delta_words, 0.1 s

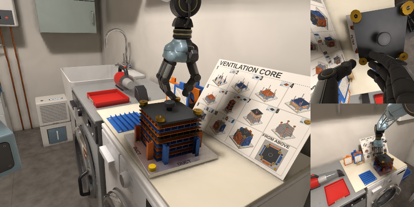R 86 212 682, 0 100 0, -97 0 -23, 34, tips 0 -29 176, 30 27 178, 0 28 178, -30 27 178. Base. Camera 402, 1 36 93, 100 -3 0

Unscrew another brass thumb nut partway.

R down 6 near 1 tipaway 0 close 2t500503500i500497500m500498500r500498500 B500500500
